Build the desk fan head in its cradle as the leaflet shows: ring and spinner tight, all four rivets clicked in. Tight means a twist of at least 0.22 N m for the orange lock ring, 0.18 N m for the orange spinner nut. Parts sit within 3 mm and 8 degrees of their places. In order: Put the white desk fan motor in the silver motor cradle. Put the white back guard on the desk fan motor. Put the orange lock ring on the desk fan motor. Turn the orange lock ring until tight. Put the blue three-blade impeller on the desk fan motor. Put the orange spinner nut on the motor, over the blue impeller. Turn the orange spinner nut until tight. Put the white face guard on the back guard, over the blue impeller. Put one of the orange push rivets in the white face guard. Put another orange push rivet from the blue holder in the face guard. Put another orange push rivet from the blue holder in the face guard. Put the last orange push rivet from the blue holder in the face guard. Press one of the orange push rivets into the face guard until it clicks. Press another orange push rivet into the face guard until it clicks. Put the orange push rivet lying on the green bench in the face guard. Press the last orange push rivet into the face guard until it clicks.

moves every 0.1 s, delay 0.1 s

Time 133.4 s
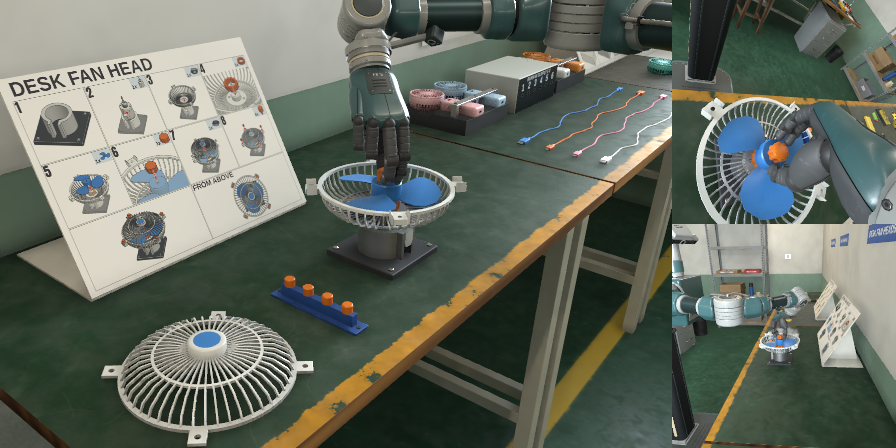C526 R519584478501600501515500401028t515525624i523569625m506568625r490541566l479539560e591534509

Rt500504500i500495500m500495500
Rt500504500i500495500m500494500
Rt500501500i500499500m500499500
R500500499500504500500t501508498i500497499m500497498r500500499l500500499
R500500500501522501500t502516495i499493498m500493497r500500497l501500497e518498511
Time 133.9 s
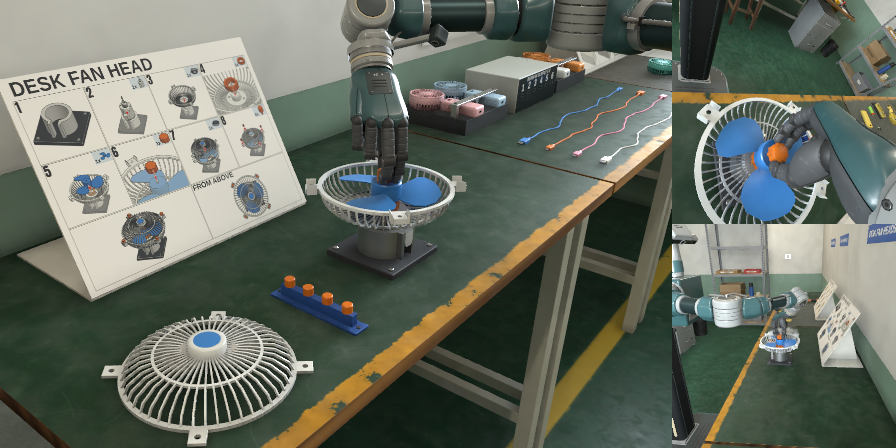C526 R519584478501600501514500401022t515527625i524565626m506565626r490541566l479539560e591534509

R501500499501541501500t502520493i499490497m499491496
R502499499500550501500i498490497r500500497l501501497e541491521
R501499499500551501500t502519494i498489496m500490496r500500497
R500499498500548501500l500500498
R500498498500544501500i498489497r500500497l500500498e523473506
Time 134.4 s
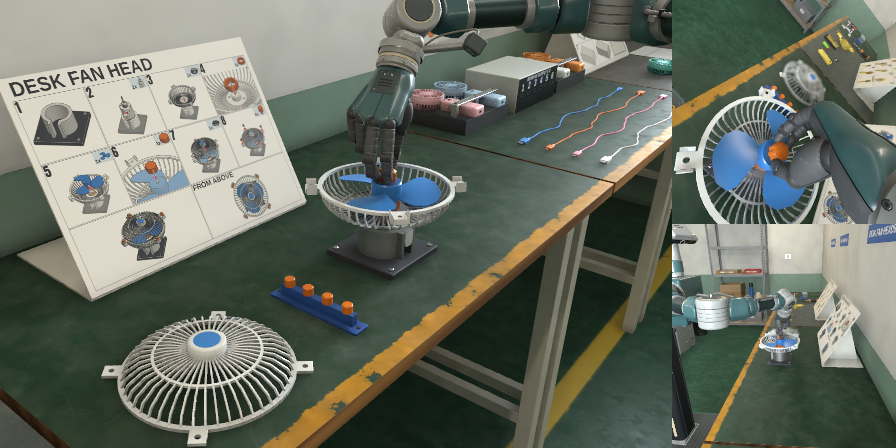C526 R519584478501600502441502419019t514530624i524564625m506564625r490541561l479540555e610529518

R500498498500540501500
R500498498500537501500t504519494r500501497l500501498
R500499498500535501500
R500499497500535501500e499489498
R500499497500537500500t504519494r499501499l500501498
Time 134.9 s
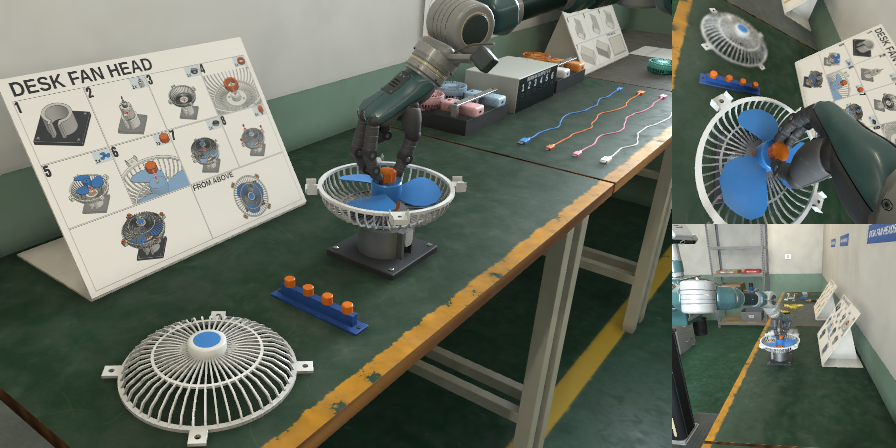C526 R519584478501600501403501478019t514530624i524564625m507564625r490541557l479541552e614516518

R500499498500540500500
R499499498500544501500
R499499497500549501500
R499499498501552500500e460497483
R499499498501553499500
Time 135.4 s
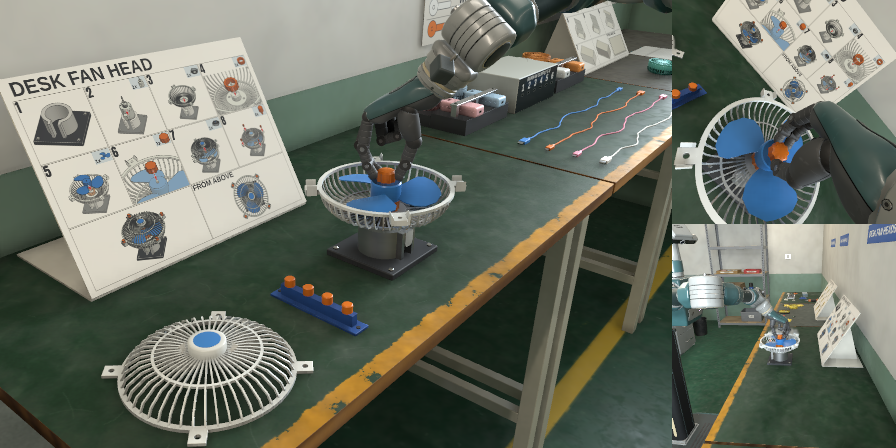C526 R519584478500600500417500555019t514530624i524564625m507564625r490542557l478541551e601515513

R500500498500553499500
R500500498500553500500e459506475
R500500498501553499500e461501472
R500500498501552499500e465498471
R501500498500552499500t505519494r500501499e470494471
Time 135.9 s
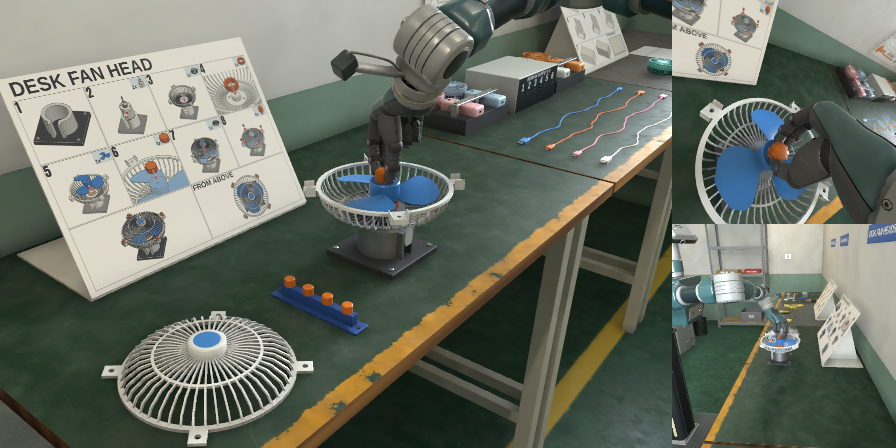C526 R519584478500600501499499600019t514530624i524564625m507564625r490542557l478541551e580516500

R501501498500553499500e474486469
R501501498500553499500e477483468
R500500498499551500500e481487472
R500500498499535500500e488493482
hold
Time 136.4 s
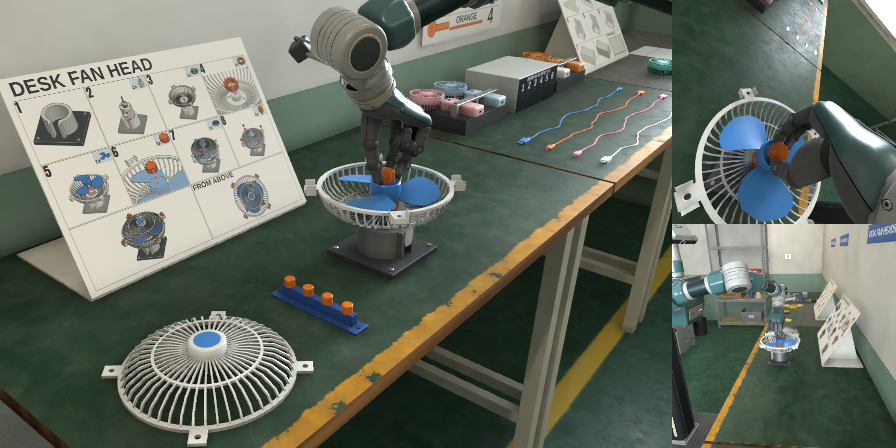C526 R519584478500600502582499557019t515530624i524564625m507563625r490543556l478541551e570509486

R500500498499503499500
hold
hold
Rt504517495i498490497m499492497
R501500498500499500500t501507498i499496499m500497499
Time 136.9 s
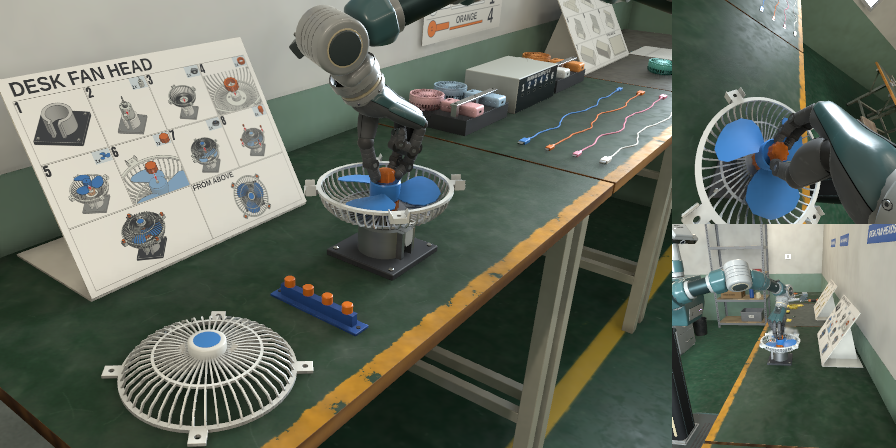C526 R519584478501600501583499555019t515530624i524564625m507563625r490543556l478541551e570509485

R501500498500497500500t499500500i500501500m500501500
R500500499500493500500t500499500i500501500
R500500499500476500500t500498500i500501500m500502500
R500500499500458500500t500498500i500502500m500502500
R501499499500450500500t500496500i500504500m500505500r500500501e516482511
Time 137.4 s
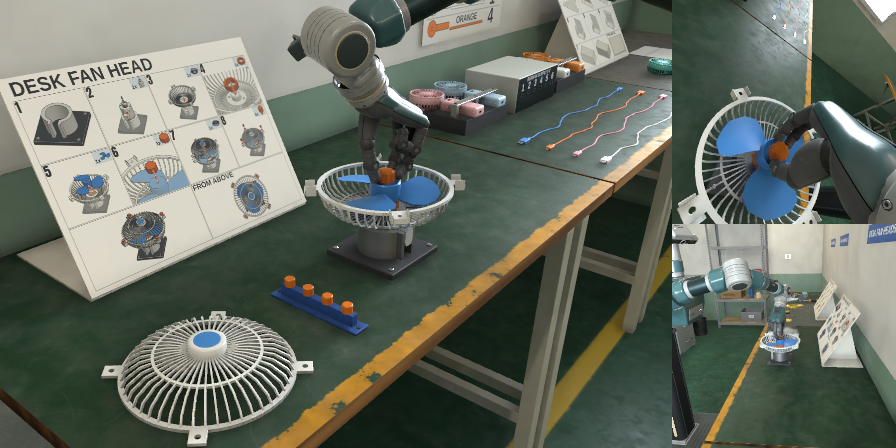C526 R519584478501600501566499575024t516527624i524567626m506566625r490543556l478541551e572506487

R501499498500448500500t500493500i500507500m500508500r500499502l500499501
R501499498500448500500r500498506l500498505e525494524
R501499499500448500500i499503500m500503500r500499504l500499504
R501499500500449500500r500497504l501499506
R501499499500449500500r500498504
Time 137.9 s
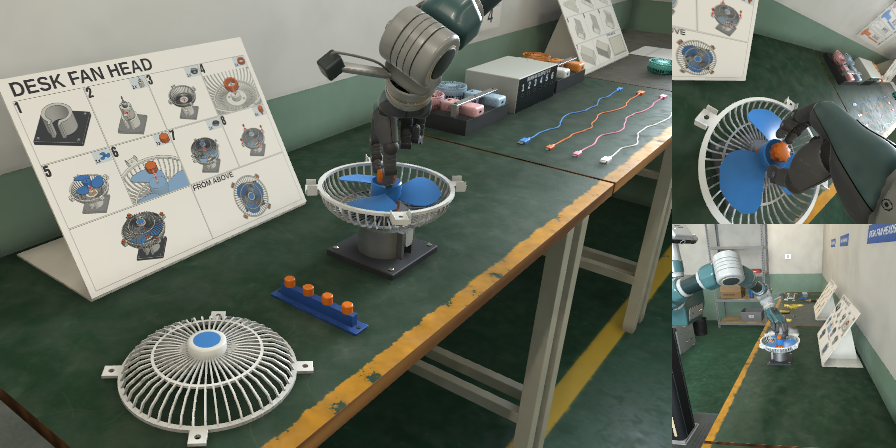C526 R519584478501600501466500594038t515520624i524574626m506574625r490541561l478540556e587501499

R501500499500449500500l501499504e539500526
R501500499500449500500l500500502
R500499499500449499500r500501501e539504522
R500499500500451500500r500501501
R500499500499458500500r500501501e525502511
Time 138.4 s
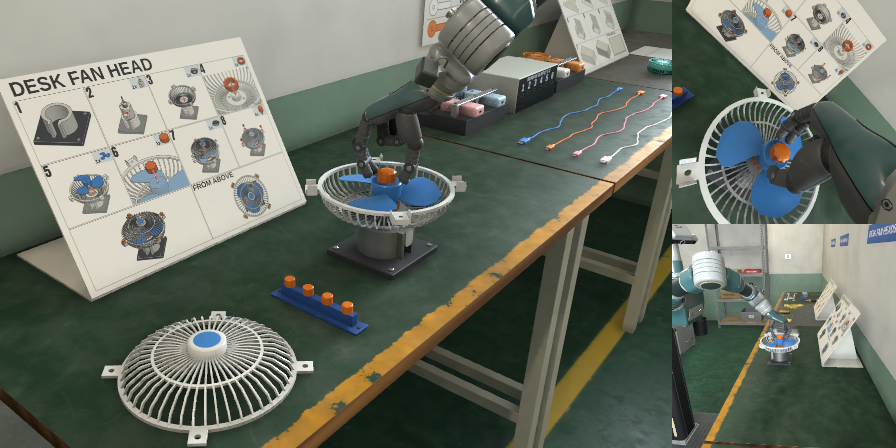C526 R519584478502600501406501535038t515520624i523574626m506574625r490540565l478539560e607502511

R500501501499466500500
R499500500499471500500
R499500500500472500500
R499499500500471500500e508531513
R500499500500470500500e509550517
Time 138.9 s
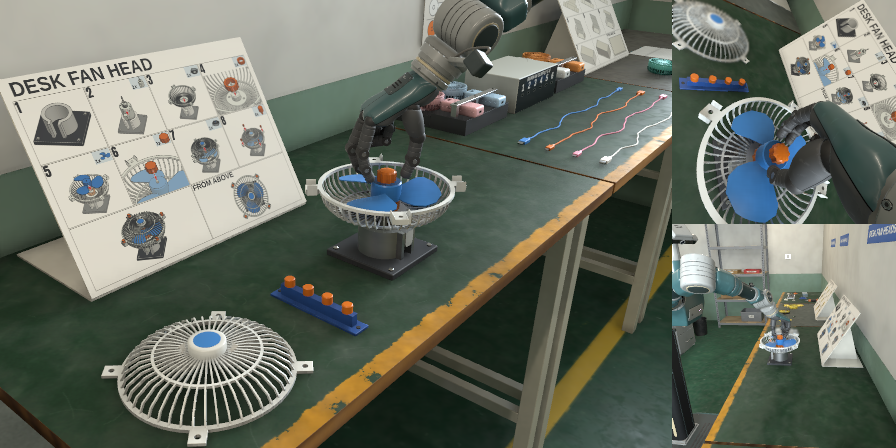C526 R519584478501600501403501474038t515520624i523574626m506574625r490540566l478539560e612507515

R501500501500469500500e504554513
R500500500500464500500e495554506
R500500499500459500500e483551499
R500501499500454499500
R500500499500450499500
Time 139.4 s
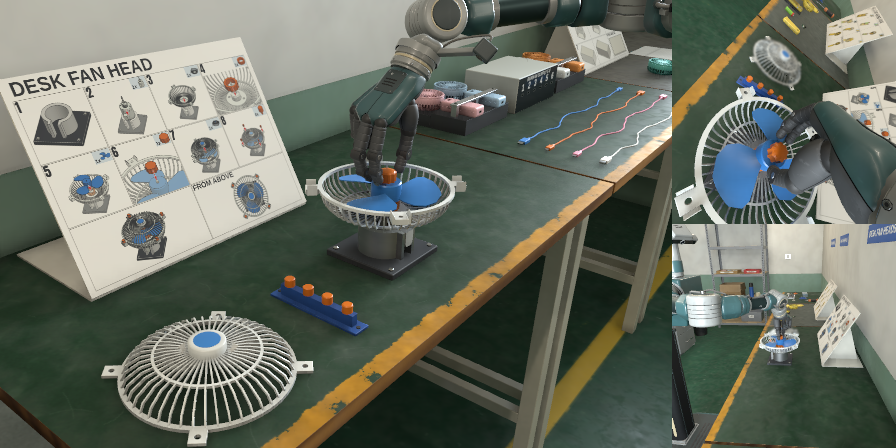C526 R519584478501600501448501414038t515520624i523574626m506574625r490540566l478539560e607533517

R499500498500448500500
R499500498501448500500e453502476
R500500498501461500500
R500499498501482499500
hold
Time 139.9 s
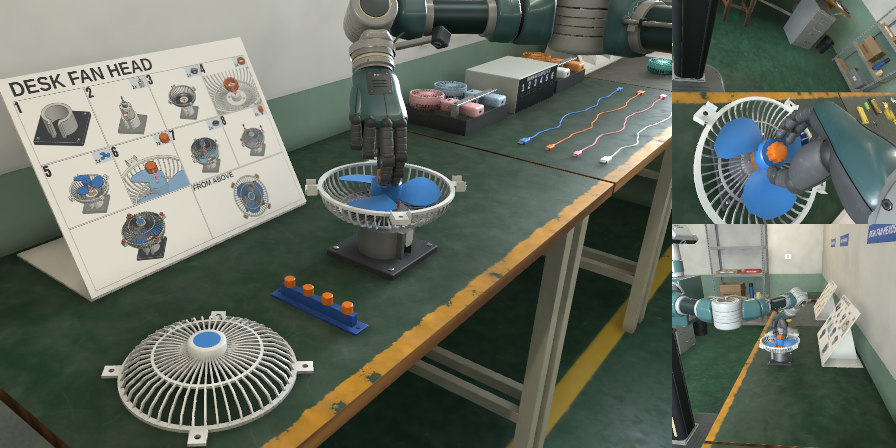C526 R519584478500600500519500402038t515520624i523574626m506574625r490540566l478539560e590535508

hold
R500500499i500498500
R500500499501502500500t500504500i500494500m500495500
R501500499501504500500i500494500
R501500499t500504500i500494500m500495500
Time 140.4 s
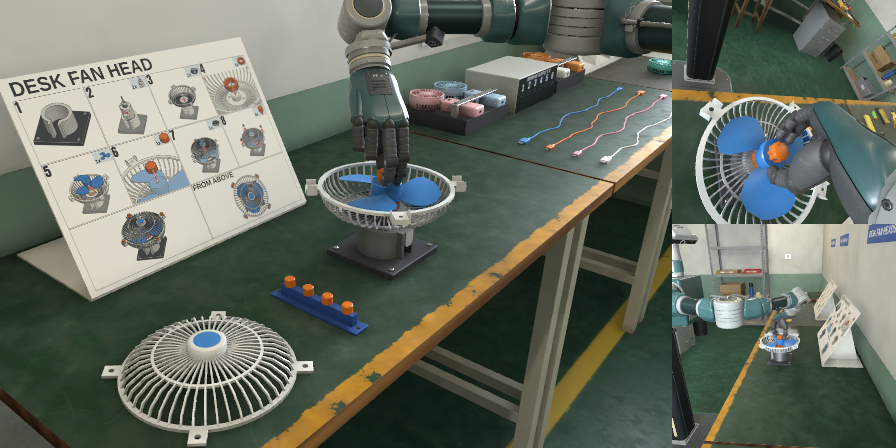C526 R519584478501600501517501401031t516523624i523569626m506570625r490540566l478539560e590535509

Rt499504500i500494500m500495500
R500500498500501500500i500494500m500495500
Rt500504500i500498499m500495500
Rt500504500m500495500
R500500500500503501500t500503499i500496499m500498499
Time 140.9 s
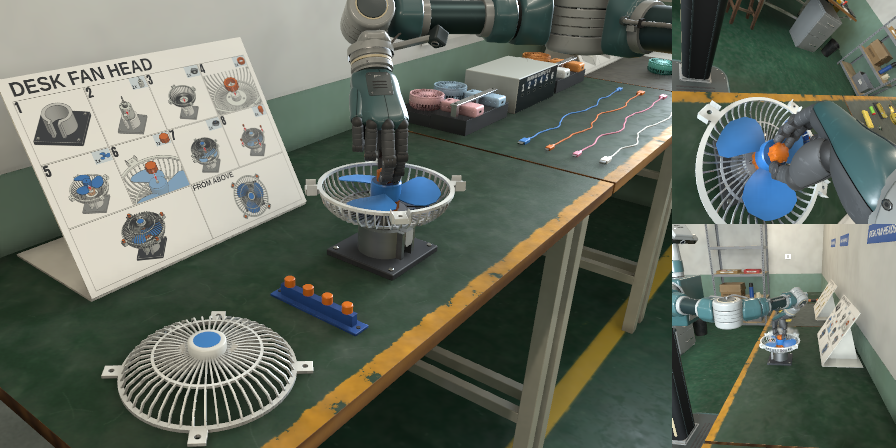C526 R519584478501600501515501401022t515527624i524564626m506564626r490540566l478539560e591535509

R500500500500520501500t501509498i499491499m500495498r500500498l501500498
R501500499501538500500t501513497i499490498m500493497r500500497e533496518
R501500500500547501500t502515496i498491497m499492497r500500497l501500497
R500500500500549501500t503517495i498491497m499491496r500500497
R500499499500548501500t503518495i498490497m499490496r500500497l501500497e534487513
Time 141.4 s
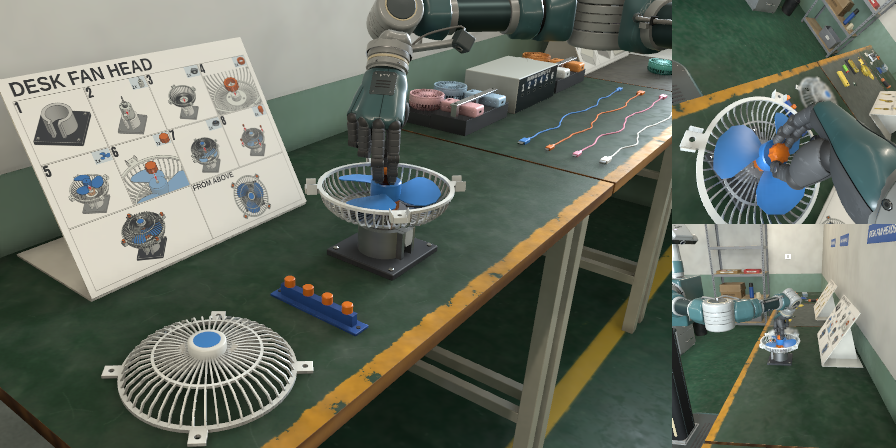C526 R519584478501600502453502412019t514529624i524562626m506564625r490540562l479539557e606534517

R500499499500547501500r500500497e528477509
R500499499500543502500r500500497l500500498e520473505
R500499499500539502500r500501497l500500498
R501499499500536501500
R501500498500536500500t503518494r500501498l500501498e500502500
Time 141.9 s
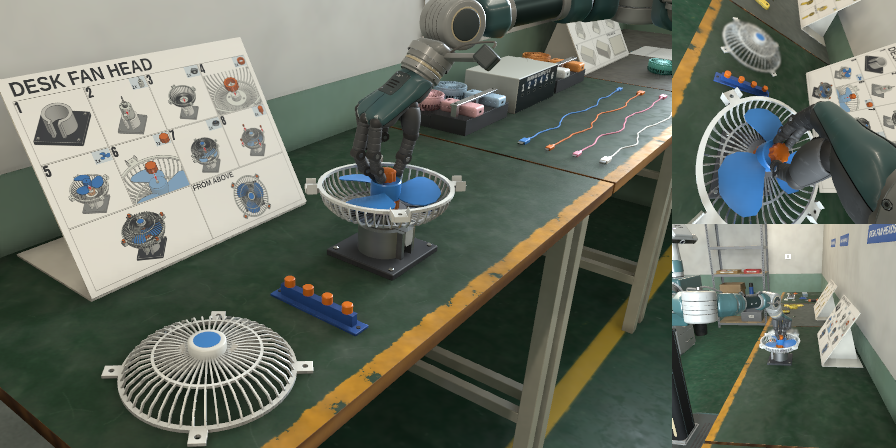C526 R519584478501600501407501464019t514529624i524562626m506564625r490540558l479539553e615521519

R500500498500537500500e496521501
R500499499500541501500
R500500499501546501500r499501499l500501499
R499500498501548501500
R499500498500548501500
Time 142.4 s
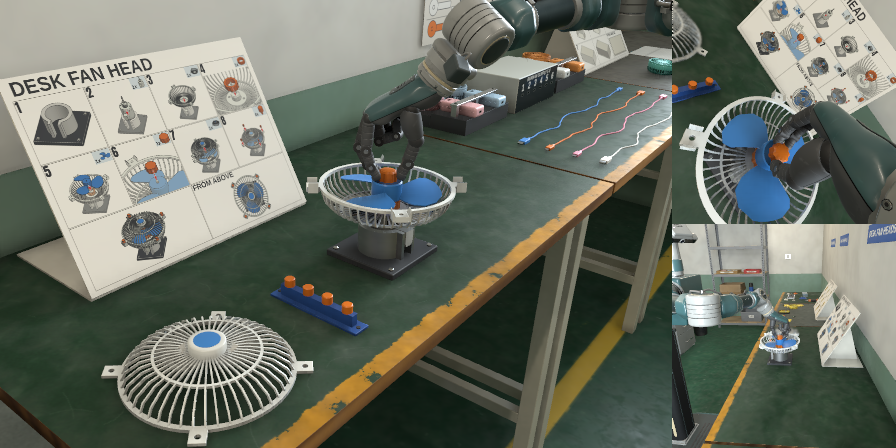C526 R519585478501600501408500539019t514529624i524562626m506564625r490542556l478541551e607528517

R500499498500536500500r500502499l500501500e470500487
R500499499501517499500
hold
hold
R500499499500500500500
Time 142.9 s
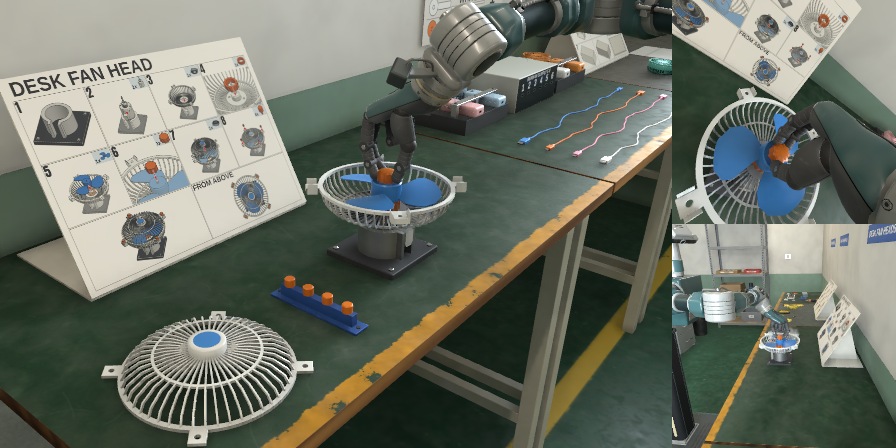C526 R519584478501600501431500573019t514529624i524561626m506563625r490543556l478542551e599528514

R500499498
R500499498500503500500t505530488i497483493m500485492r500499501
R500499498500508500500t507540480i496478490m499480489
R500499498500511500500t507540480i496478490m499479489
R500499499501511500500t507542479i496476490m499478489r500501500
